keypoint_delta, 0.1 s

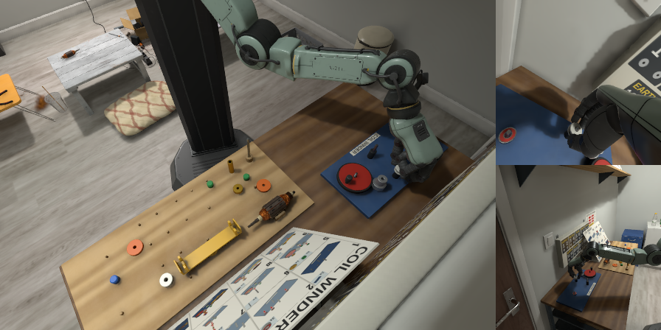R 374 610 373, 0 100 0, 50 0 -87, 21, tips 20 34 148, 31 74 149, 8 74 150, -13 52 67. Base. Camera 673, -4 84 54, 100 5 0

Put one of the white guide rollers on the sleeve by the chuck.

R499500500507500487494500511t500502500i500499500m500499500r500499500 B500500500
